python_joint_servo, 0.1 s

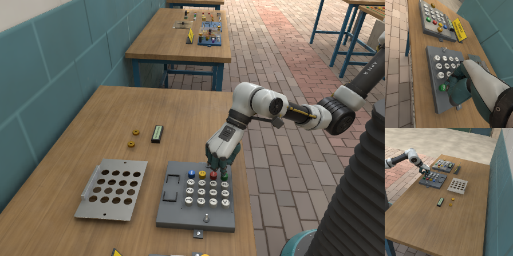R joints 28 5 90 18 -82 -20, 574 -223 58, 1 0 -100, 93 37 1, 0, tips 21 44 80, 17 50 125, 6 43 75, -10 40 66, -22 38 60. Torso joints 402. Base. Camera 914 244 608, -37 -73 -58, -90 44 2
arm.servo_j([0.486, 0.084, 1.569, 0.308, -1.431, -0.341])
arm.gripper.move(0.000)
arm.move_thumb(0.021, 0.044, 0.080)
arm.move_index(0.017, 0.050, 0.125)
arm.move_middle(0.006, 0.043, 0.075)
arm.move_ring(-0.010, 0.040, 0.066)
arm.move_little(-0.022, 0.038, 0.060)
torso.move(0.402)
base.move(0.000, 0.000, 0.000)

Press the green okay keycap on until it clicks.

arm.servo_j([0.513, 0.017, 1.492, 0.243, -1.383, -0.356])
arm.move_thumb(0.022, 0.045, 0.080)
arm.move_index(0.017, 0.048, 0.125)
arm.move_middle(0.007, 0.044, 0.075)
